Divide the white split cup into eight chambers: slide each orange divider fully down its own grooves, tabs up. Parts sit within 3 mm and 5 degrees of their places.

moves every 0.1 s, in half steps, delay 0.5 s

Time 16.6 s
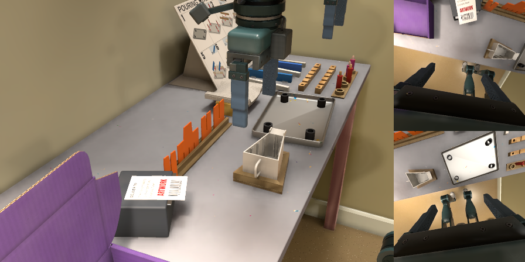C529 R573567487500600500547500588110e629522536 L517569396501600500548500588110e560507335

hold
B501501500
B503505500
B506511500
B509517500
B512522500
B515526500
B517530500
B519533500
B520535500
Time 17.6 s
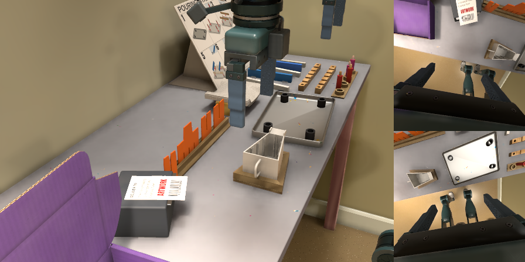C529 R570566485500600499547500588110e625522534 L515569395500600500548500588110e557507333

B521537500
B522538500
B522538500
B521537500
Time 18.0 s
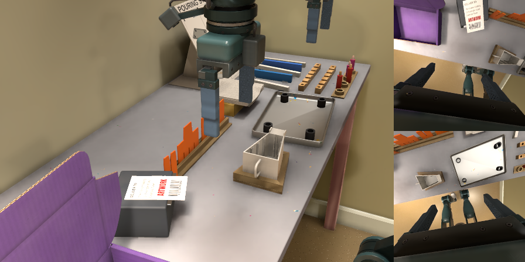C529 R559567478500600499547500588110e613522526 L504569388500600500548500588110e545507325

B520536500
B519534501
B517530501
B515526500
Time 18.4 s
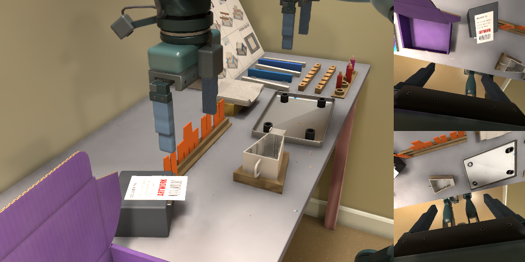C529 R544566469500600500547500588110e598522517 L488569378501600500548500588110e530507316

B512521500
B509517500
B506511500
B503506500
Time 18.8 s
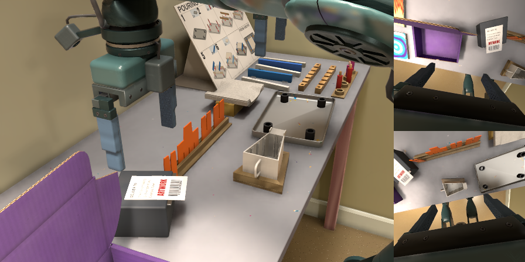C529 R530567460500600500547500588110e584522508 L474569369501600500548500588110e516507307

hold
hold
hold
hold
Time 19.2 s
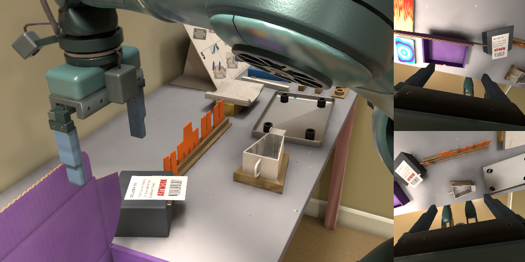C529 R522567455501600500547500588110e578522504 L466569364501600500548500588110e510507303

R500502503500502500460
R502510514500516500460
R505520526500530500460
R507528538500538500460
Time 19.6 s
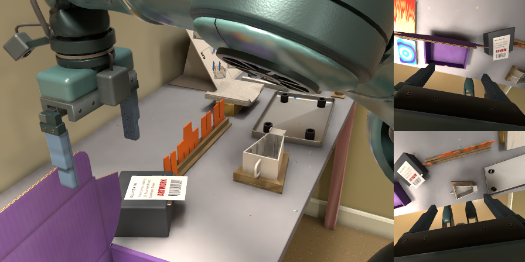C529 R521567454500600500547500588110e577522503 L465569363501600500548500588110e509507302

R509532542500540500460
R511534543500540500460
R509534544500540500460
R509534544500540500500
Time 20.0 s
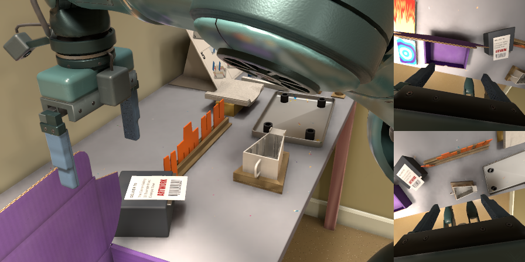C529 R521569457500600500556500583088e578523505 L465569363501600500548500588110e509507302

R508534543500540500500
R509534542500540500500e529510514
R509536542500540500500
R509536542500540500500
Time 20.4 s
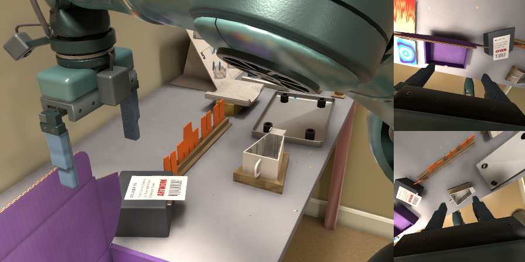C529 R523575466500600500577500563052e584527509 L465569363501600500548500588110e508507302

R509538542500538500500
R507538540502538501500
R507540538500540500500
R507542538500540500500
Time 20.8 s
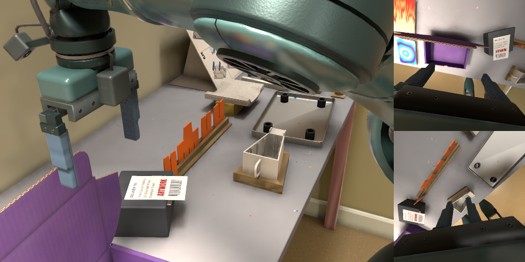C529 R525583474500600499592500538030e590530512 L465569363501600500548500588110e509507302

R507544538500540500500
R508544533500538500500
R506546529500538500500
R504548525500540500500
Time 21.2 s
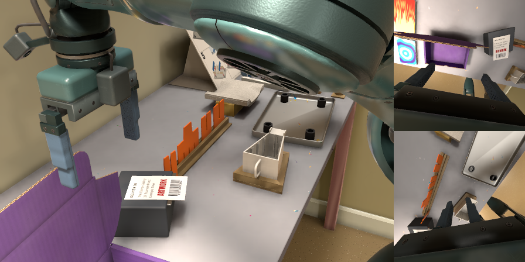C529 R527591483500600500599500511030e595534515 L465569363501600500548500588110e509507302

R504550521502540501500e503512502
R502542514502540501500
R502530507500536500500
R500516503500524500500
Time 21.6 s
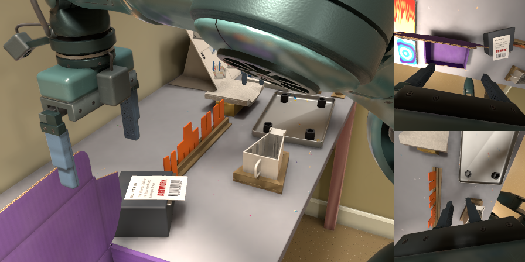C529 R528600490500600499598500483030e598538517 L465569363501600500548500588110e509507302

hold
hold
hold
R488500506
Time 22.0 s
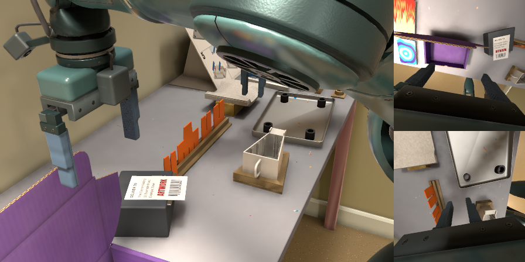C529 R529609493500600500590500456030e599540517 L465569363500600500548500588110e508507302

R472502514
R453504523
R440506530498498499500
R435510534
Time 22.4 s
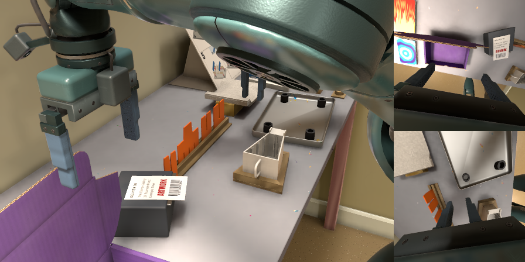C529 R529609493500600500588500452030e599541517 L465569363501600500548500588110e508507302

R436514532
R444526528
R456540522
R475548514
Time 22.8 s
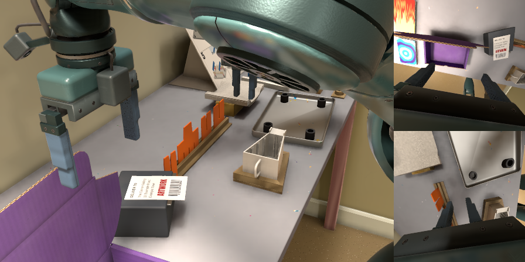C529 R520610497500600500588499452030e592541516 L465569363501600500548500588110e508507302

R491544506501500498486
R499534502e489506494
R500524500e497504498
R498510499e498500499
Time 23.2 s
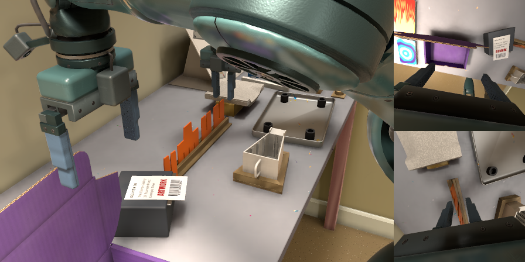C529 R509616503501600499588499453030e582545512 L465569363501600500548500588110e508507302

Re500500500
R500500500
R500500500500500500484
hold
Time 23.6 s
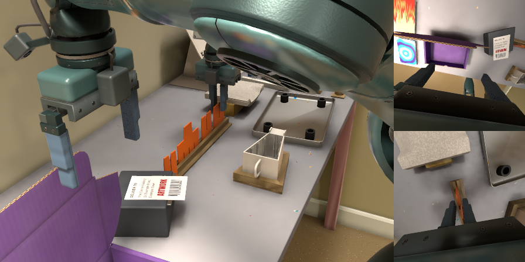C529 R508623504502600500588499453016e579548511 L465569363501600500548500588110e509507302

hold
hold
hold
hold
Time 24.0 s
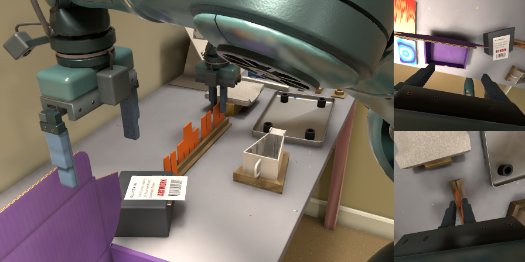C529 R508624504502600500588499453010e579548511 L465569363500600500548500588110e508507302

R500482500
R500462500500498500500
R500440500502484501500
R501430498502470501500
R504424491503462502500
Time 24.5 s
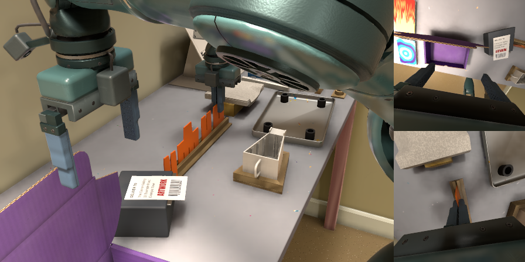C529 R508624504502600500588499453001e579548511 L465569363501600500548500588110e508507302

R509426482503460500500
R514434468503460500500
R518444456503460500500
R523462445504462501500
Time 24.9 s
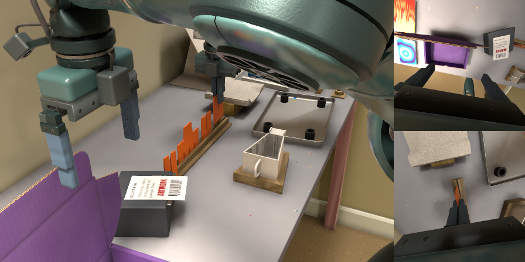C529 R508613504501600501593500463001e581543511 L465569363501600500548500588110e508507302

R525474436504462501500
R527488430502462501500
R526496427502460501500
R528502429503460500500e498488496
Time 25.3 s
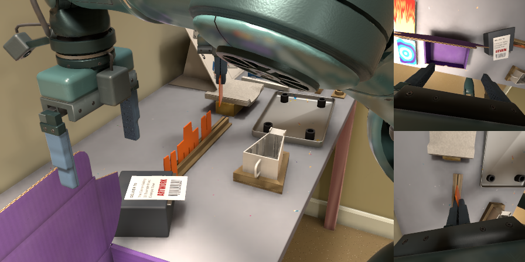C529 R510599498499600503600501490001e584537512 L465569363501600500548500588110e508507302

R528500429503460500500
R528500429503462500500
R526500427502462501500
R526502427502460501500
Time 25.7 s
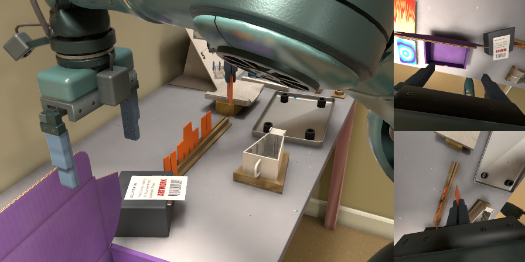C529 R516595484497600505598502518001e585535512 L465569363501600500548500588110e508507302

R528502429503460500500
R528502429503462500500
R527506430503462500500
R522520437503460500500
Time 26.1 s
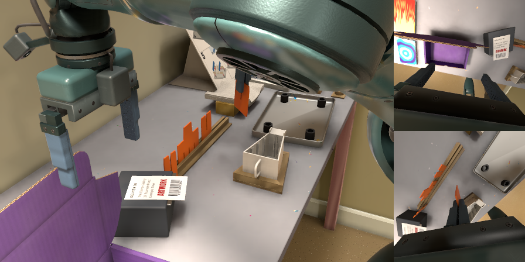C529 R521595469495600506589502545001e584533511 L465569363501600500548500588110e508507302

R519530447502460501500e472504484
R512532467502462501500
R506528485502464501500
R501518496502476501500
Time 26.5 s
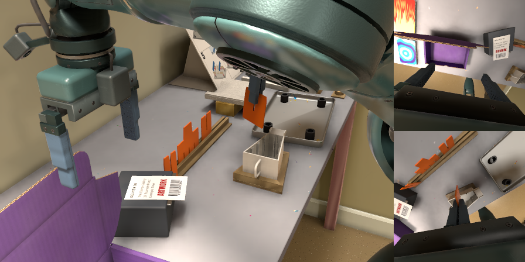C529 R526596456493600507575501566001e580532509 L465569363501600500548500588110e508507302

hold
hold
hold
R500500500
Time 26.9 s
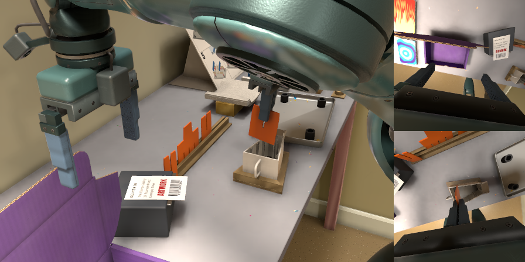C529 R530602446491599506551500586001e574534506 L465569363501600500548500588110e508507302

R504504498
R507508498
R507510498
R507510498501500498500
R504508498
R504506498
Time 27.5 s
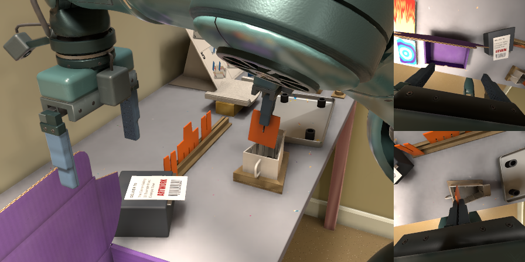C529 R530603446490599506548500588001e574534506 L465569363501600500548500588110e508507302

R504506498
R504508498498500499500
R500506500496500495500
R496506502494500491500
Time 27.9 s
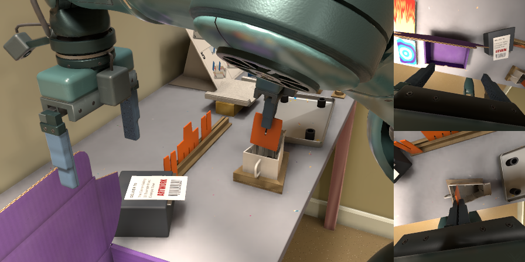C529 R531605446491599506548499588001e573535506 L465569363501600500548500588110e508507302

R493506502493500490500
R495508504494500491500
R495508504496500492500
R496510502498500493500
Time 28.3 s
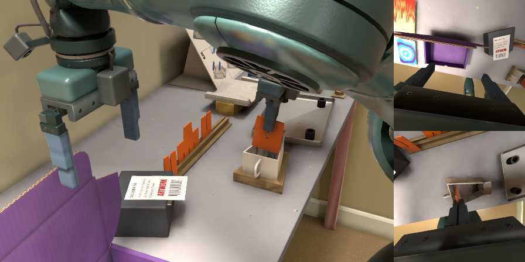C529 R532606445491599506547499588001e573536506 L465569363501600500548500588110e508507302

R496512502
R499510502
hold
hold
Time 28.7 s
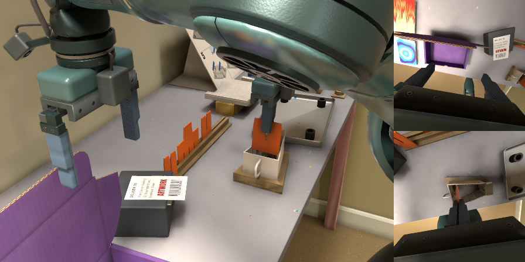C529 R531608446498600501547500588001e573538506 L465569363501600500548500588110e508507302

R499516502
R499528502
R499540502
R499544502
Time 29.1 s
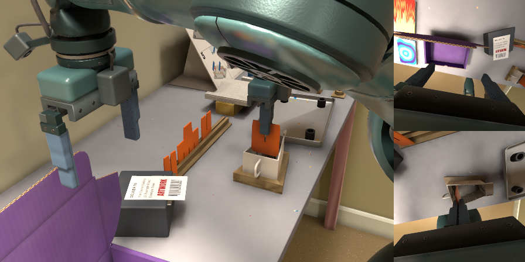C529 R531609446500600501547499588001e573539506 L465569363500600500548500588110e508507302

R499544502
R499542502
R499536502
R500532500e494510495
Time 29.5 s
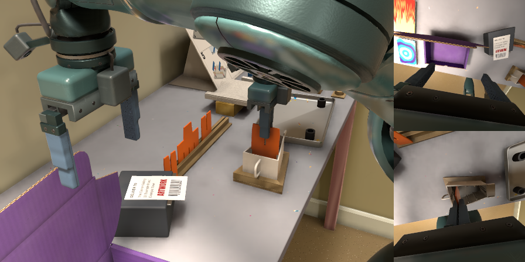C529 R531612446501600501547499588001e572541506 L465569363501600500548500588110e508507302

R500526500
R500520500
hold
hold
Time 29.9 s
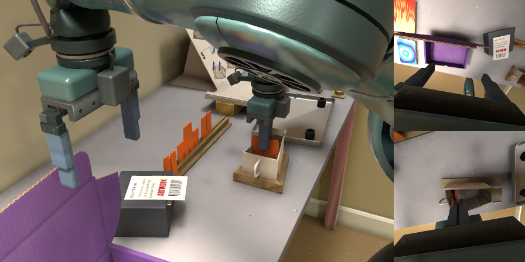C529 R531620446501600501547499588001e571545506 L465569363501600500548500588110e508507302

hold
R499500502500500500500
hold
hold
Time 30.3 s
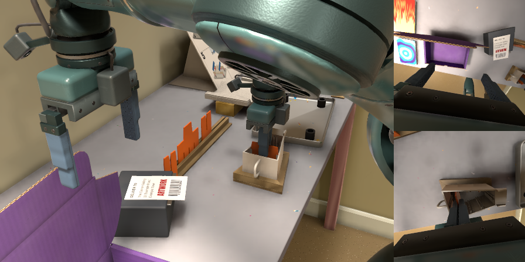C529 R531622446501600501547499588001e571545505 L465569363500600500548500588110e509507302

hold
R498500499500500500515
hold
hold
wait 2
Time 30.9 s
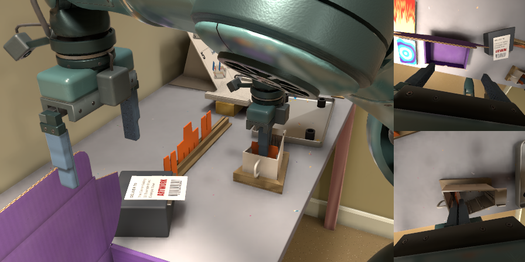C529 R531622446501600500547499588001e571545505 L465569363501600500548500588110e509507302

hold
R502494501502516501500
R502484501502532501500
R502472501499540502500
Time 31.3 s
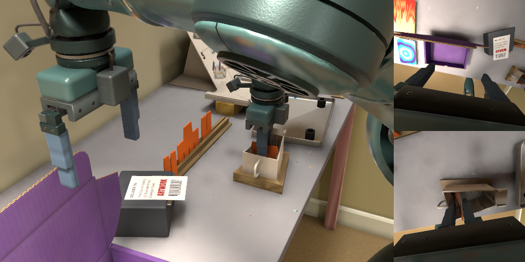C529 R530622446501600500547499588016e570545505 L465569363501600500548500588110e509507302

R500466503500540500500
R497464508500540500500
R495466514500540500513
R493472522500540500500
R491478526500538500500
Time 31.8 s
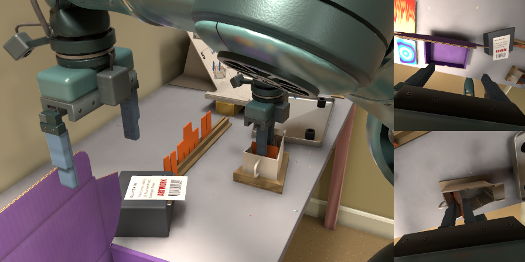C529 R531619446500600501562499578016e571544506 L465569363501600500548500588110e509507302

R490484530500538500500
R488488533500540500500
R488494536500540500500e517490508
R488496536500540500500
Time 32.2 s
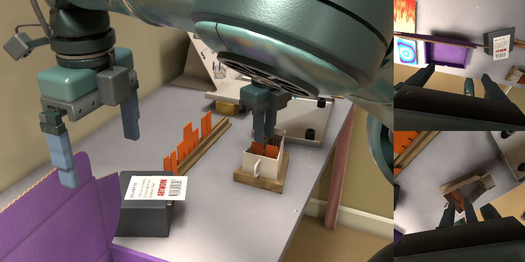C529 R530612449500600501582499557029e574541507 L465569363501600500548500588110e509507302

R488498536500540500500
R488500536500538500500
R487502538500538500500
R487500535500540500500
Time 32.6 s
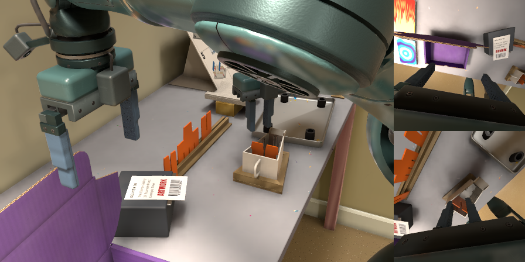C529 R527610456501600501595499532029e577539509 L465569363501600500548500588110e509507302

R488500536500540500500
R488500536500538500500
R488502536502538501500
R488500533502540501500
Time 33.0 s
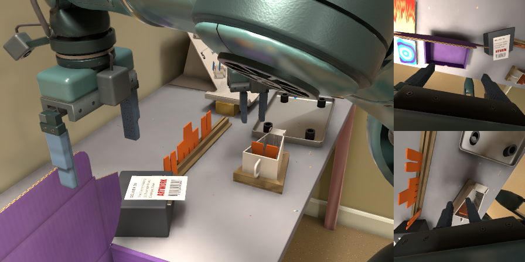C529 R525609463501600500600499504029e581539511 L465569363501600500548500588110e509508302

R490500530500540500500
R491500526499536502500
R494500515500524500500
hold
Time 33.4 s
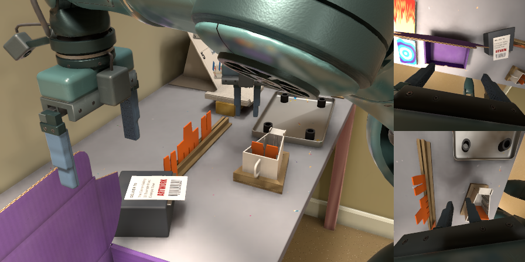C529 R522609471501600500597499475029e583540512 L465569363501600500548500588110e509508302

R500500500500500500500
hold
hold
R488502506
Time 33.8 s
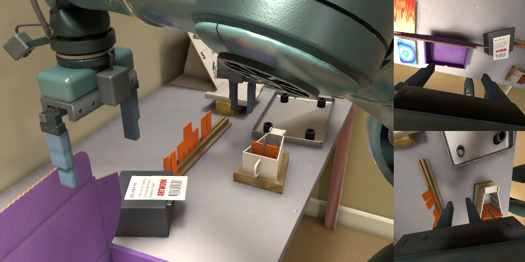C529 R520609476501600500589499453029e584540512 L465569363501600500548500588110e509508302

R472502514
R452504524e472498487
R442506531
R434508535
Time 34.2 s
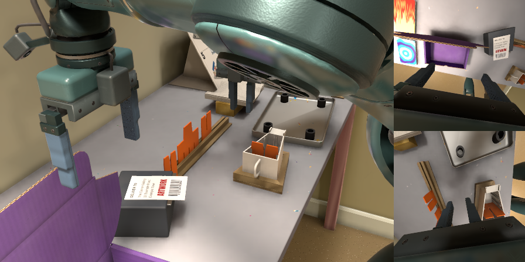C529 R520609476501600500588499452029e584541512 L465569363501600500548500588110e509508302

R437512535
R443526530
R455540524
R475548514
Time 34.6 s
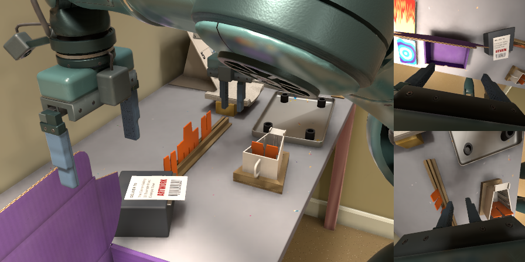C529 R513610480501600500588499452029e581541511 L465569363500600500548500588110e509507302

R491544506502498501487
R499534502
R500524500
R500512500
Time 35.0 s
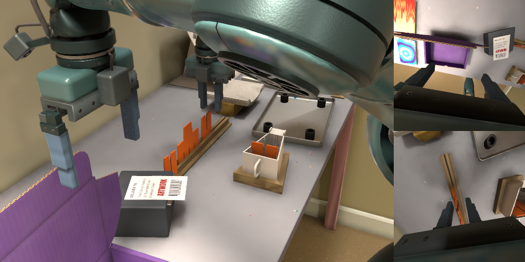C529 R500616487501600500588499452029e571545505 L465569363501600500548500588110e509507302

R500504500
hold
R500500500500502500483
hold
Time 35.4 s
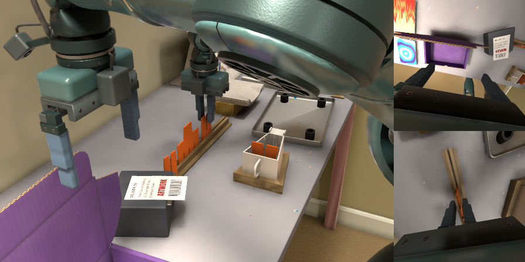C529 R499623488501600501588499453016e569549505 L465569363501600500548500588110e509507302

hold
hold
hold
hold
R500482500
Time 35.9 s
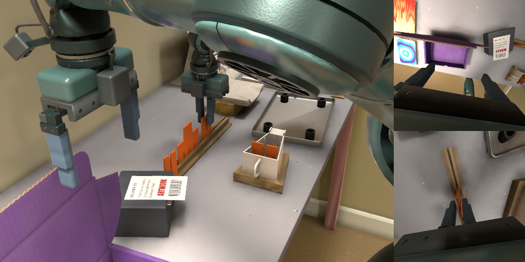C529 R499623488501600501588500453012e569549505 L465569363501600500548500588110e509507302

R500462500500496500500
R500444500500484500500
R502438501502470501500
R504436498503462502500
R509438492504460501500
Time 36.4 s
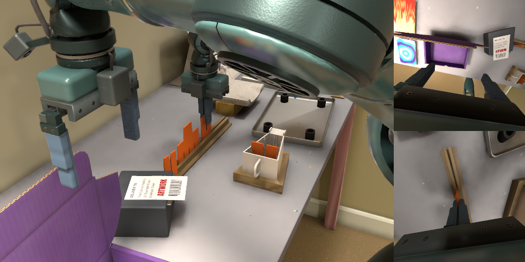C529 R499623487501600501588499452001e569549505 L465569363501600500548500588110e509507302

R515440484503460500500
R521444478503460500500e516466505
R529454471503460500500
R536464465504460501500
